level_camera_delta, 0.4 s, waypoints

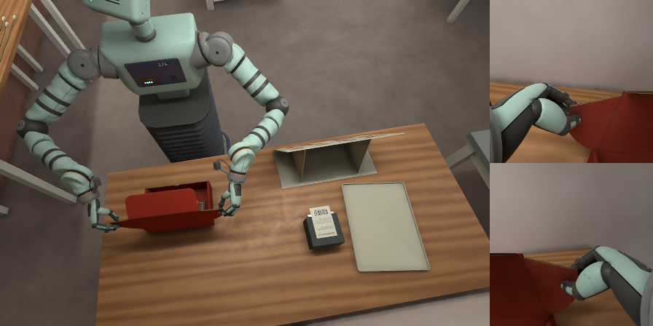R -468 865 188, 73 65 -20, -26 0 -97, 0, tips 13 32 103, 18 41 103, 4 44 104. L -117 863 234, -66 64 -38, -50 0 87, 0, tips 14 -36 102, 20 -45 103, 4 -48 105. Base. Camera 1053, -4 90 43, 100 4 0

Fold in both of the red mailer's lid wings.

R511501540498545496500t504524488i499486492m500489494 L479502536497454502500t503479489i496513494m500509495 B500500500
